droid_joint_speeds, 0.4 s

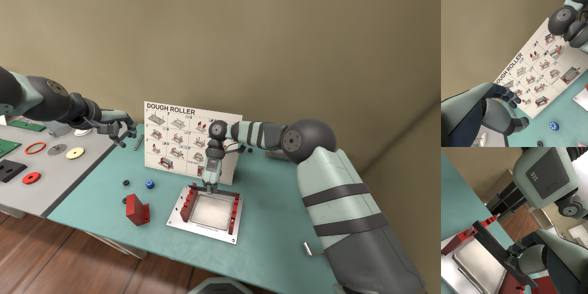R joints 113 -6 26 65 -48 -84 -96, 421 18 980, -12 6 -99, -96 25 13, 0, tips 12 34 103, 21 43 106, 5 44 106, -8 36 46. L joints 157 53 53 113 67 -15 -40, 473 255 1171, 1 0 -100, -98 18 -1, 27, tips 12 -20 104, 20 -59 105, 5 -59 106, -8 -34 55. Torso joints 745. Base. Camera 136 0 1480, 70 -1 -72, -2 -100 0

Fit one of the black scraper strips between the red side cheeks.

[-0.13, 0.13, 0.19, -0.06, 0.11, -0.10, 0.10, 1.00, 0.000, 0.000, 0.000, 0.000, 0.000, 0.000, 0.000, 0.000, 0.000, 0.000, 0.000, 0.000, 0.00, 0.00, 0.00, 0.00, 0.00, 0.00, 0.00, 0.67, 0.000, 0.000, 0.000, 0.000, 0.000, 0.000, 0.000, 0.000, 0.000, 0.000, 0.000, 0.000, 0.000, 0.000, 0.000, 0.000]
